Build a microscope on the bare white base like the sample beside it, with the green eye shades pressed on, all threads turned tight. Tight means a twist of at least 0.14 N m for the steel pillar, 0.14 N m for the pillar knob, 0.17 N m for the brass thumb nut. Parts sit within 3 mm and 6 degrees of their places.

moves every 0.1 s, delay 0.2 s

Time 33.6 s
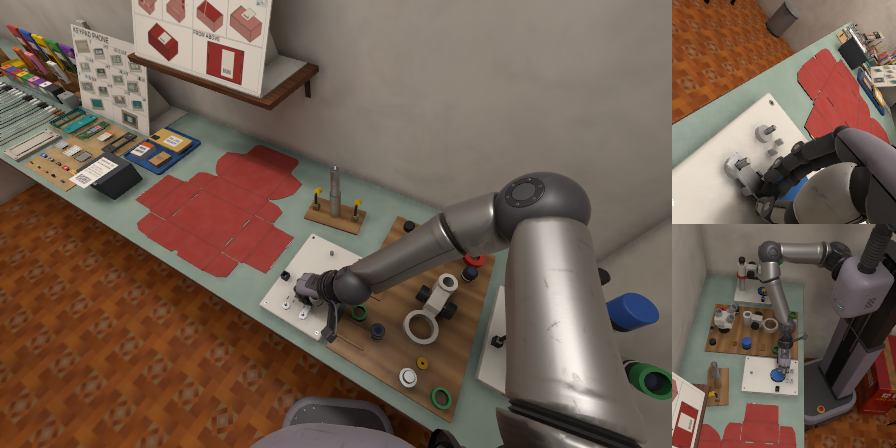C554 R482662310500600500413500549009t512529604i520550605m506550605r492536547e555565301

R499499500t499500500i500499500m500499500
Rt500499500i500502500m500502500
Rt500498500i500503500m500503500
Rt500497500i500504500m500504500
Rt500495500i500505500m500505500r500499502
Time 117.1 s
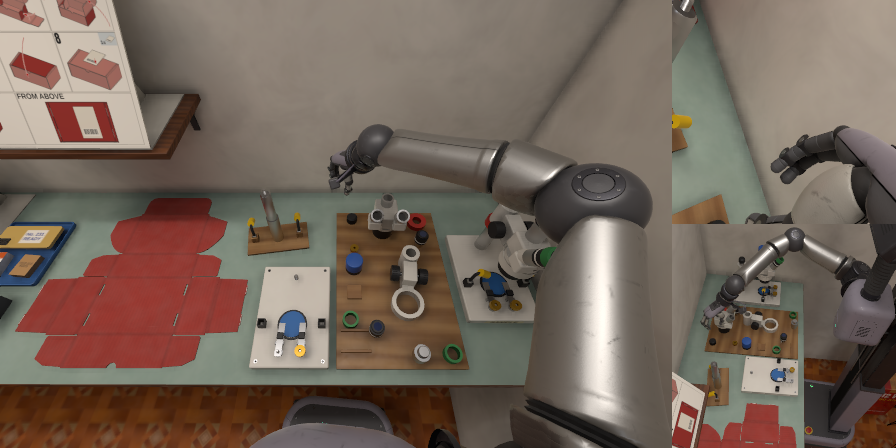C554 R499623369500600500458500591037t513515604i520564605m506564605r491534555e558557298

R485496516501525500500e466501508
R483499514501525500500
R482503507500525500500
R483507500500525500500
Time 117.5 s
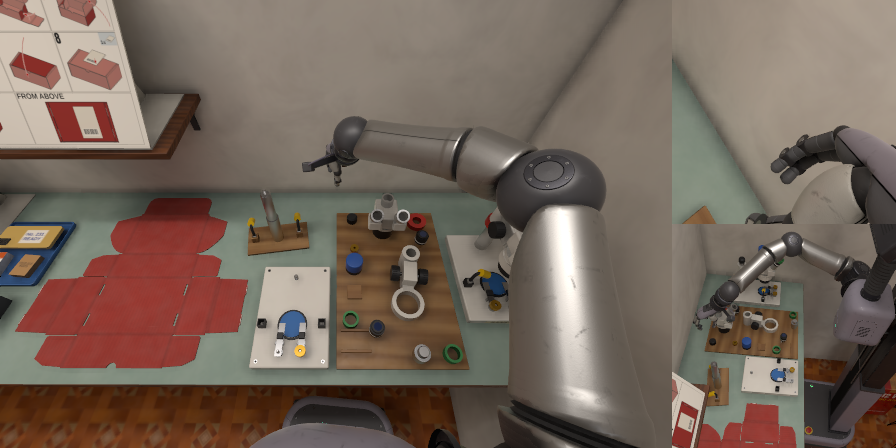C554 R494621375500600500486500599037t513515604i520564605m506564605r491534555e547557300

R487510491500525500500
R491512485501524500500
R496512482501524500500
R499513482500524500500e486503501
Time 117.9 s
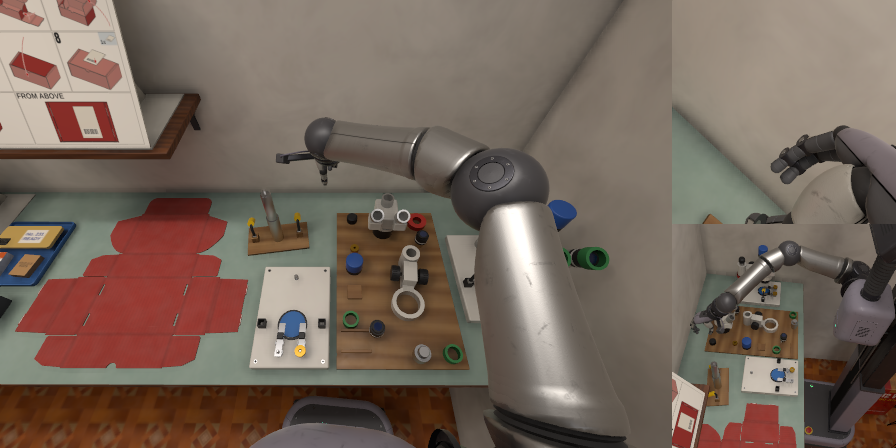C554 R489624375500600499515501599037t513515604i520564605m506564605r491534555e537557301

R501513482500525500500e487505501
R502514482500525500500e487506501
R503514482500525499500e487506500
R505514482500525499500e487508501
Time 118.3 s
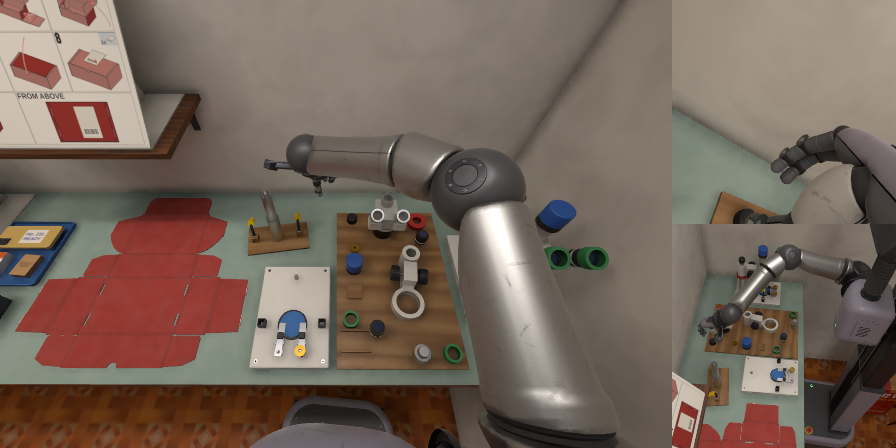C554 R489629370500600500543500590037t513515604i520564605m505564605r491534555e532558301

R506515483500525500500
R507515483500524500500
R507515484500524500500
R508515485500524500500
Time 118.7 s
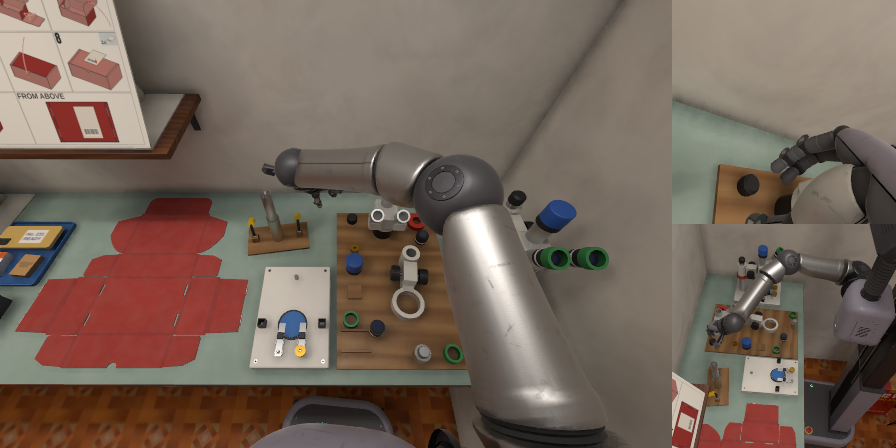C554 R490633365500600500565500576037t513515604i520564605m505564605r491534555e529560301

R508515486500525500500
R510515487500525500500
R510516487500524500500
R510516488500524500500e497518501
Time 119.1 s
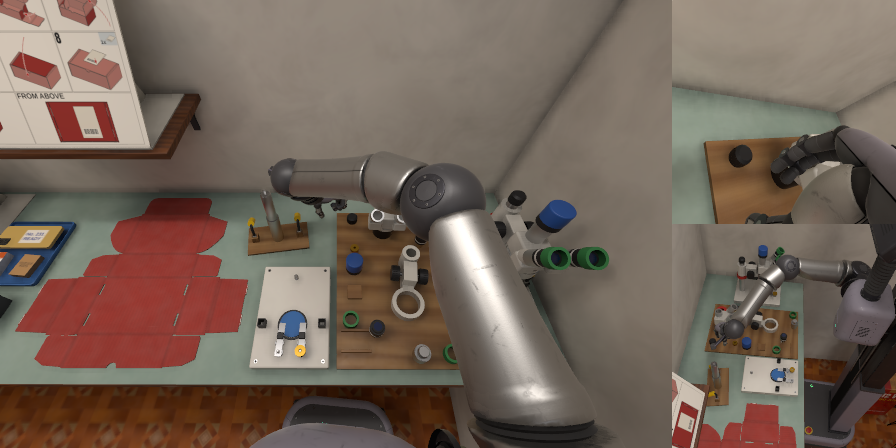C554 R494639359500600500586500552037t513515604i520564605m505564605r491534555e525564302

R511516488500524500500
R512516489499525500500
R512516490499525499500
R512517491500525499500
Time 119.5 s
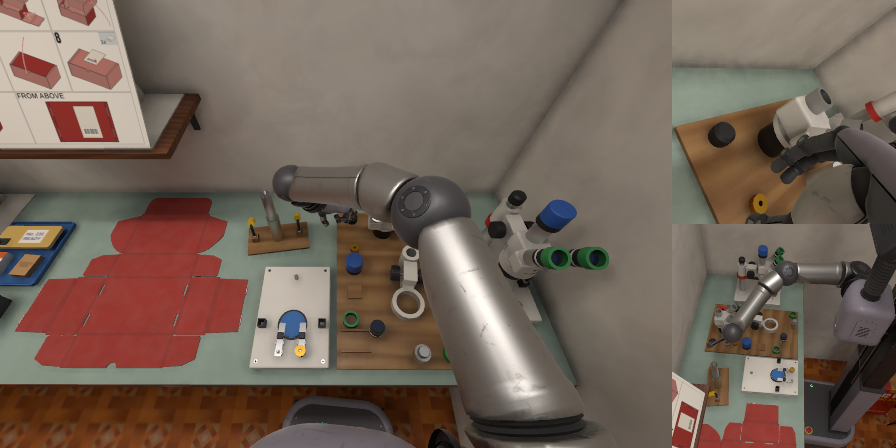C554 R497644356499600500596500529037t513515604i520564605m505564605r491534555e525568302

R512517492500524499500
R512516493500523500500
R511513494500520500500
R509511495500516500500
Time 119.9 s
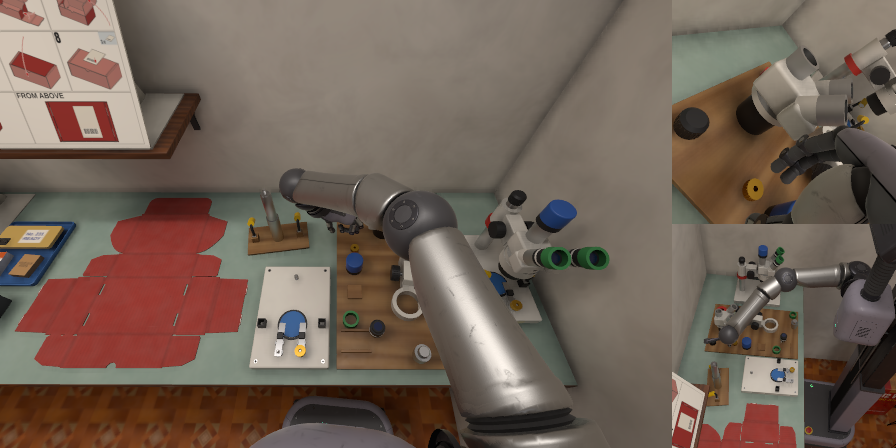C554 R502651352500600500600500496037t513515604i520564605m505564605r491534555e523577302

R507508497500512500500
R505506497500509500500
R503503498500506500500
hold
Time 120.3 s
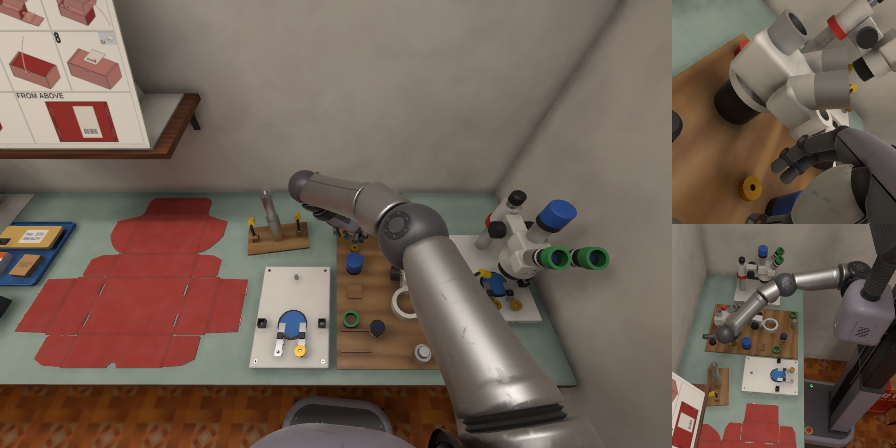C554 R505655351500600500597500477037t513515604i520564605m506564605r491534555e522581301

hold
hold
R505508497
R511516496
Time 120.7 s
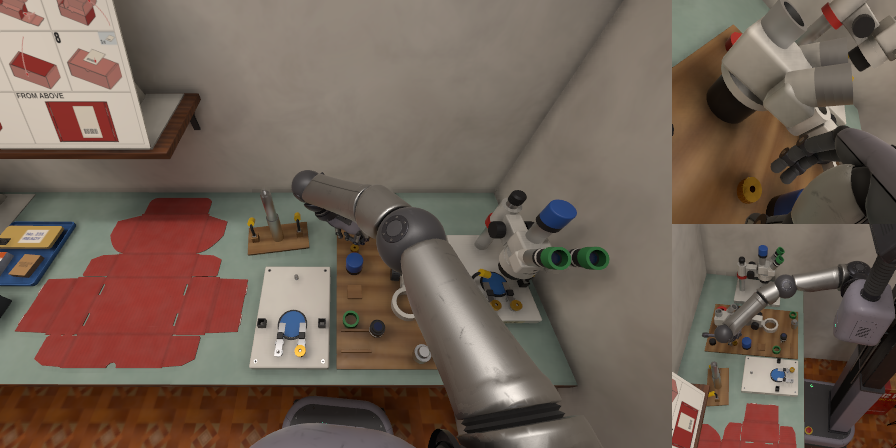C554 R505656351500600500596500473037t513515604i520564605m506564605r491534555e522581301

R513522495
R510523496e505515499
R505519498e501516497
R501515499
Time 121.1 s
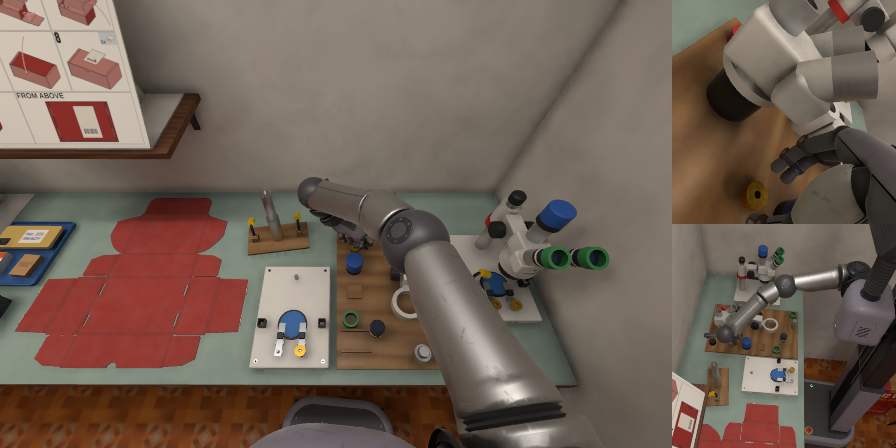C554 R509662350500600499596500474037t513515604i520564605m506564605r491534555e524584301

hold
R499504499
hold
Rt500504500i500496500m500497500
